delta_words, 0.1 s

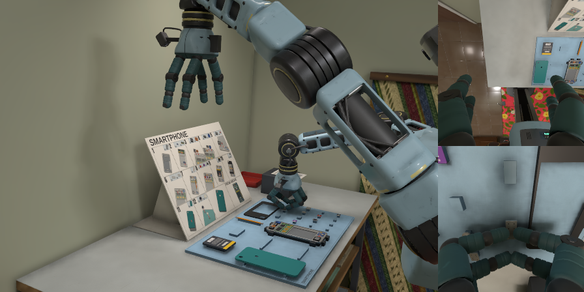R 249 484 1353, 8 99 15, -88 0 48, 4, tips 19 -9 109, 19 11 110, -19 6 108, -19 -6 108. L -43 87 842, 0 100 0, 48 0 88, 112, tips 19 66 131, 19 -66 131, -19 -66 131, -19 66 131. Base. Camera 497, 1 21 98, 100 -5 0

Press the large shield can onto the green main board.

R up 1 close 3t500504497i500494496m500498498r500502498 L right 0 B500500500
